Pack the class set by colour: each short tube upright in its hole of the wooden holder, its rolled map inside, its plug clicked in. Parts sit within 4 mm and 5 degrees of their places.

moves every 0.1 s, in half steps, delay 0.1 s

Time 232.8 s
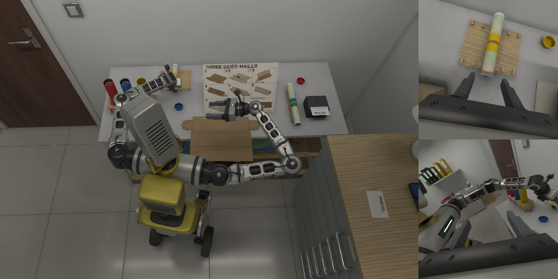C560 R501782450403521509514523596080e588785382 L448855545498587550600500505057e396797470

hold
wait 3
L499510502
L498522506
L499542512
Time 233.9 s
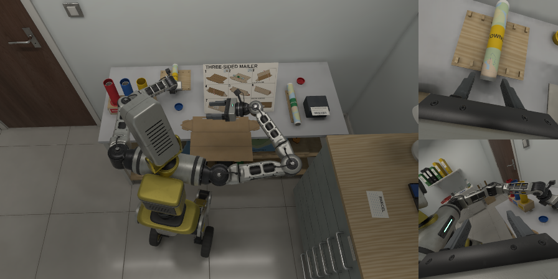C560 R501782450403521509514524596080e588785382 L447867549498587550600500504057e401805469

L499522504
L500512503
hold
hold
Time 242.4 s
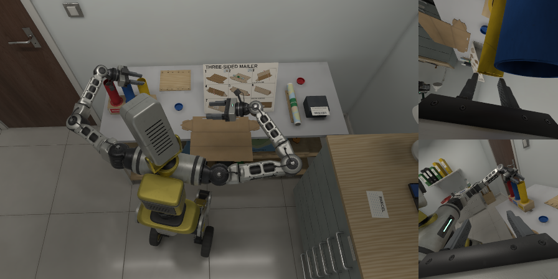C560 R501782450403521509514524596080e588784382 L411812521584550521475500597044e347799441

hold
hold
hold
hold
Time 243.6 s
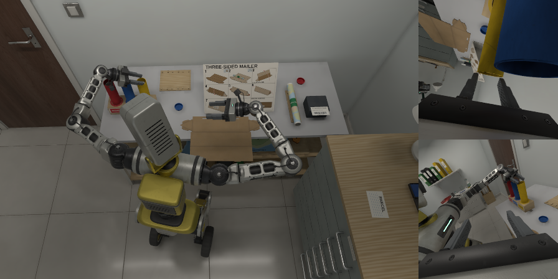C560 R501782450403521509514524596080e588784382 L411812521584550521475500597044e347799441

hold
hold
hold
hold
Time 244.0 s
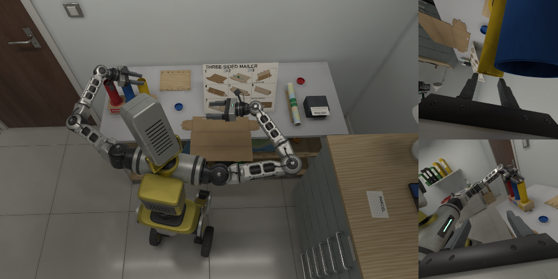C560 R501782450403521509514524596080e588784382 L411812521584550521475500597044e347799441

L500488500
L503474500502500501497
L514468500499500509500
L530472499494500518500
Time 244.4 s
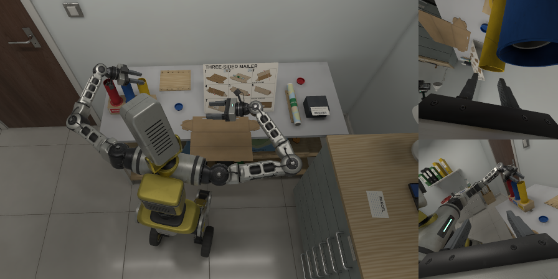C560 R501782450403521509514524596080e588784382 L413807521582553521475500597044e348798442

L544496500493500527500
L552524500491500533500
L553542501492500536500e533480536
L554550499493500534488
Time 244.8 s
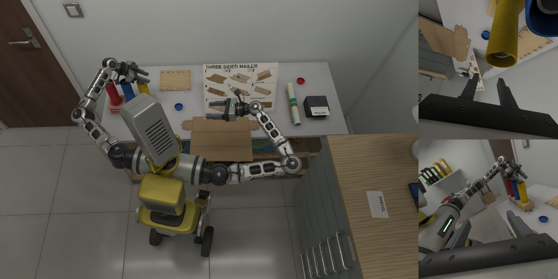C560 R501782450403521509514524596080e588784382 L423811521568572517475500597041e355793450

L553552498493498534500
L553554498490500535496
L553556498490500535500
L552556500493500534496
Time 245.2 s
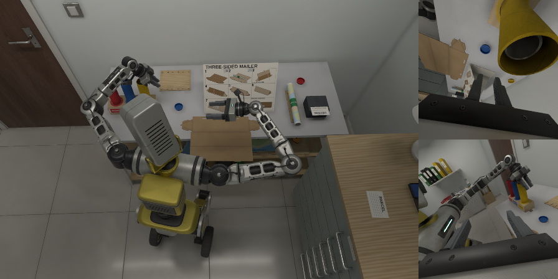C560 R501782450403521509514523596080e588784382 L435823520546588511475500597025e366791459

L550556499493500534500
L553558498490500535496
L553564498490500535500
L550570499493500534497
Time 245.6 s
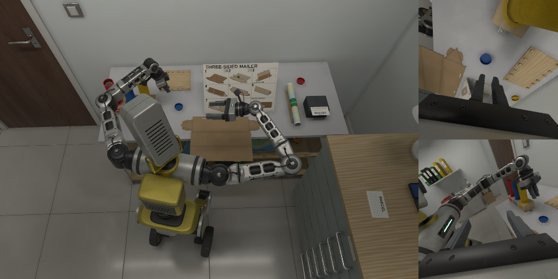C560 R501782450403521509514524596080e588784382 L447836520521598505475501597017e384791467

L543576499494500530500e587512520
L536576498494500525500e578514511
L524570500496500517500
L514560500499500509500
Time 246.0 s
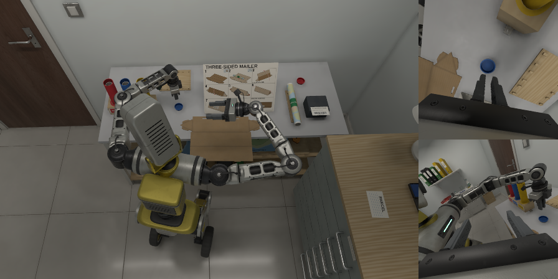C560 R501782450403521509514524596080e588785382 L455853520502600500475501597014e402795470

L507546500
L503532500
L500516500500500500500
hold
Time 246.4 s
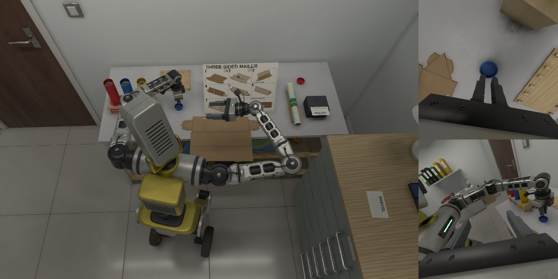C560 R501782450403521509514524596080e588785383 L456860520500600500475500597014e404798470

hold
L500508500
L500518500
L498536499
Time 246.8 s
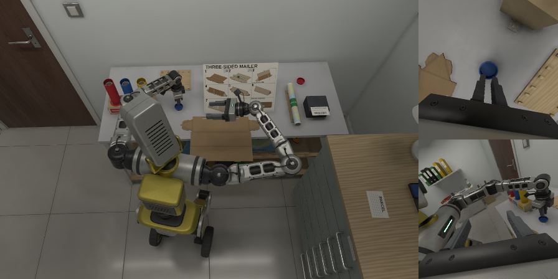C560 R501782450403521509514524596080e588785383 L456862520500600500475500597014e404799470

L497548498
L497546498
L498538499
L499528502
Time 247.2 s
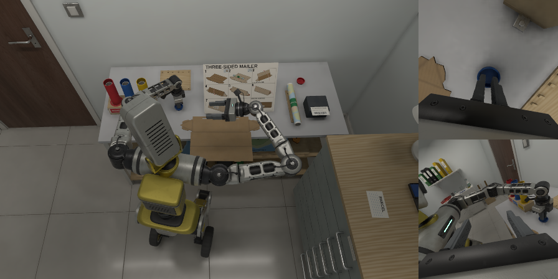C560 R501782450403521509514524596080e588785383 L455872520500600500475500597014e405804469

L500520500500500500510
L500510500
hold
hold
hold
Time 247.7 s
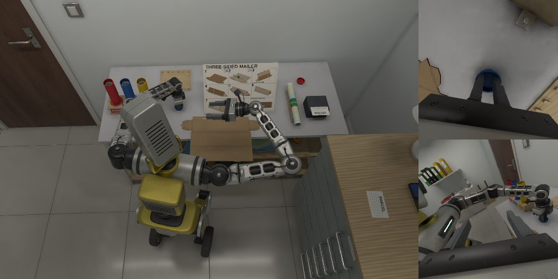C560 R501782450403521509514523596080e588785383 L455874520500600500475500597020e405806469

hold
L500492500
L499476502
L491450509502500501500e490470503
L480430518e483458503
L466424530503500500500e482458504
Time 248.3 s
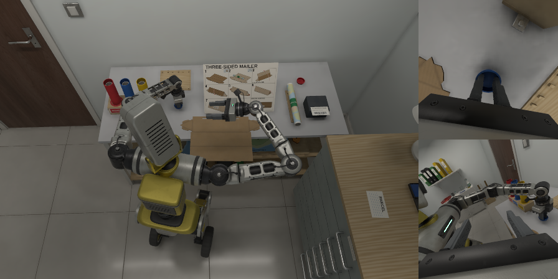C560 R501782450403521509514524596080e588785382 L454866521500600501475499597020e403800470

L454422541504500501500
L448420546504500501500
L445426547504500501500
L443426545506500502500
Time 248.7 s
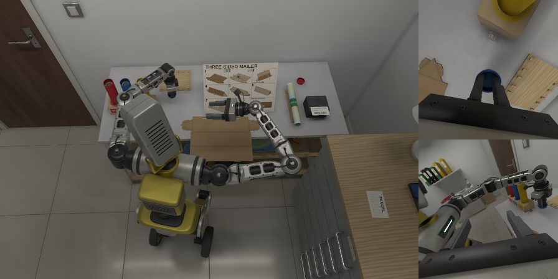C560 R501782450403521509514523596080e588785383 L444849530500600504475496597020e400792470

L439424540506500502500
L438422532506500502500
L438422525506500502500
L437422516506500502500e474458491
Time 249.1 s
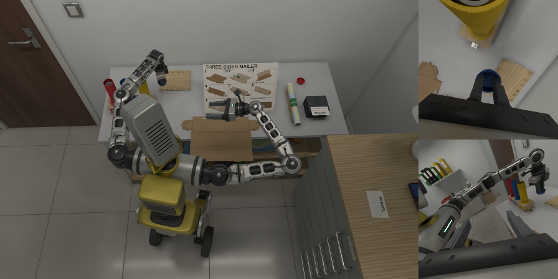C560 R501782450403521509514524596080e588785383 L430832538499600508475492597020e398784469

L434422507506500502500e464456489
L433424494504500501500
L433426484504500501500
L434426475506500502500
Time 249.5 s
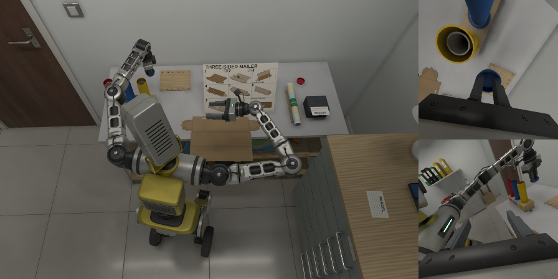C560 R501782450403521509514524596080e588784382 L415815538498599512475488596020e388776466

L436428466506500502500
L436432459504500501500
L432440454504500501500
L428458449504498501500
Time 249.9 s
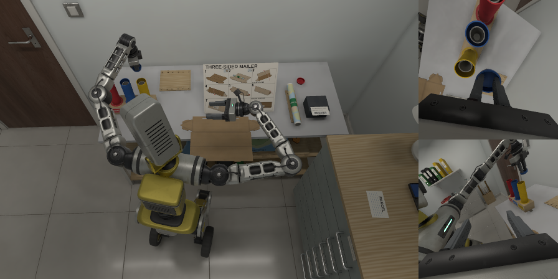C560 R501782450403521509514524596080e588784382 L401799530497599517476483595020e372771459

L428482449504498501500e423502453
L446522462503500500500e434516458
L469556478
L489556492500500500500
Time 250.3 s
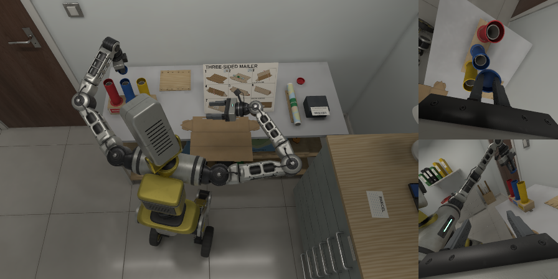C560 R501782450403521509514524596080e588784382 L387799521497598520475480595020e358775450

L498534499
L500514500
L500504500
hold
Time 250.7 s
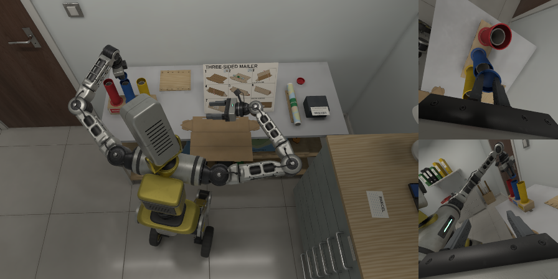C560 R501782450403521509514524596080e588784382 L386805520497598521475479595020e356777449

hold
L500516500
L502530501
L500532500
